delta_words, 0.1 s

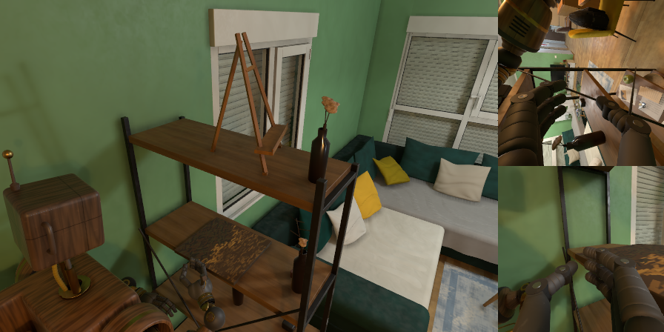R -227 903 896, -51 -23 83, 85 0 53, 9, tips 0 -14 145, 23 13 147, 0 13 146, -23 13 147. L -319 1135 836, 85 30 -43, -27 95 14, 46, tips 0 33 145, 23 -31 147, 0 -31 147, -23 -31 147. Camera 2211, 1 45 89, 100 -1 0

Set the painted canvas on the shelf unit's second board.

R right 6 away 10 cw 1 open 1t500500500i500500500m500500500r500500499 L right 0 close 1t500500500i500501500m500500500r500500500
